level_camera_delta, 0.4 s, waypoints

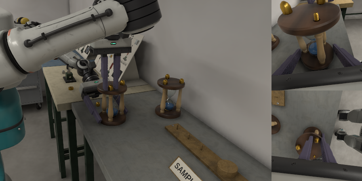R -74 298 756, 0 100 0, -90 0 -43, 27. L -71 434 795, 54 50 -68, -78 0 -62, 109. Base. Camera 453, 2 38 92, 100 -4 0

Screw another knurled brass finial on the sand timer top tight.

R500500500500390500500 L500500500500500500491 B500500500
